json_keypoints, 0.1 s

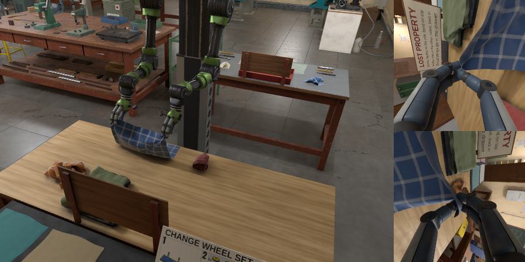R 670 -151 992, 86 -1 -51, 51 0 86, 0, tips 0 -3 145, 12 3 147, -12 3 147. L 672 152 991, 86 0 -52, -52 0 -86, 0, tips 0 -2 143, 12 -4 148, -12 -1 145. Base. Camera 1833 748 1832, -80 -29 -53, -36 93 3
{"right": {"points": [567.5, -150.5, 1053.7, 665.3, -151.5, 983.4, 675.6, -151.5, 1000.6], "thumb": [0.0, -2.8, 144.5], "index": [11.5, 3.1, 147.0], "middle": [-11.5, 2.9, 147.4]}, "left": {"points": [568.7, 152.1, 1052.9, 666.4, 152.3, 982.5, 676.7, 152.3, 999.7], "thumb": [0.0, -1.6, 142.6], "index": [11.5, -4.1, 147.9], "middle": [-11.5, -0.6, 145.2]}, "base": [0.0, 0.0, 0.000]}

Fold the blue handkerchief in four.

{"right": {"points": [596.5, -150.5, 1038.6, 692.8, -151.2, 966.4, 703.5, -151.3, 983.3], "thumb": [0.0, 24.4, 126.4], "index": [11.5, -20.6, 133.7], "middle": [-11.5, -21.6, 132.9]}, "left": {"points": [596.6, 152.2, 1037.6, 693.0, 152.1, 965.5, 703.6, 152.2, 982.5], "thumb": [0.0, -24.2, 126.7], "index": [11.5, 21.3, 132.9], "middle": [-11.5, 18.9, 133.8]}, "base": [0.1, 0.0, 0.000]}
